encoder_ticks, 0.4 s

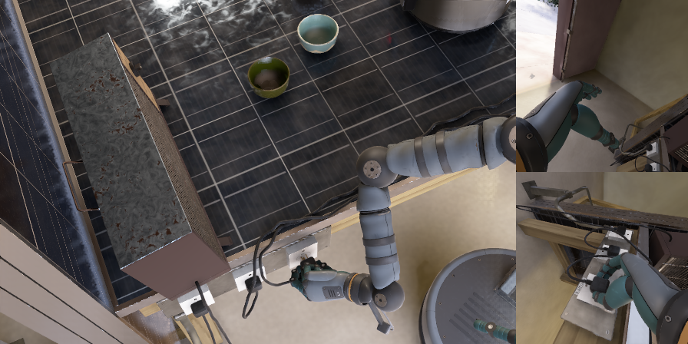R joints 58 47 -101 92 16 -100 66, 400 -388 683, -33 -76 -56, 93 -38 -3, 28, tips 15 25 124, 23 68 125, 6 68 125, -10 43 56, -22 42 51. L joints 83 31 -62 139 33 -98 140, 430 -18 1057, 47 -73 -49, -86 -51 -6, 96, tips 15 12 123, 21 -106 124, 4 -106 125, -13 -107 122, -28 -104 102. Torso joints 622. Camera 745 -59 2016, -29 -39 -88, -71 70 -8
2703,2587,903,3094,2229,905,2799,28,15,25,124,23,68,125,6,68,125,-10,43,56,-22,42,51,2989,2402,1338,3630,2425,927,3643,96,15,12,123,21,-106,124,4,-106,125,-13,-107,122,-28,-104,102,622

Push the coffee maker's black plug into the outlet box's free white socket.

2702,2600,902,3104,2228,907,2799,12,18,65,106,21,46,117,5,48,117,-11,42,56,-21,41,51,2989,2401,1338,3630,2425,927,3643,96,15,12,123,21,-106,124,4,-106,125,-13,-107,122,-28,-104,102,622
